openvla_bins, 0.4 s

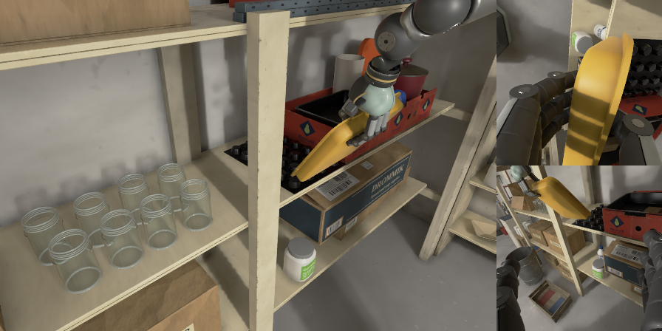R 851 -166 857, -98 11 15, 9 -40 91, 126, tips 0 -75 145, 23 74 147, 0 74 147, -23 74 147. L 244 -71 727, -7 66 75, -65 -60 47, 0, tips 0 10 144, 23 -5 145, 0 -6 146, -23 -8 146. Camera 1568, -1 -86 -52

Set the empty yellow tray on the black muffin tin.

128 128 128 128 128 128 255 128 128 128 128 128 128 128 128 128 128 128 128 102 116 186 151 110 143 0 128 128 128 128 128 128 128 128 128 128 128 128
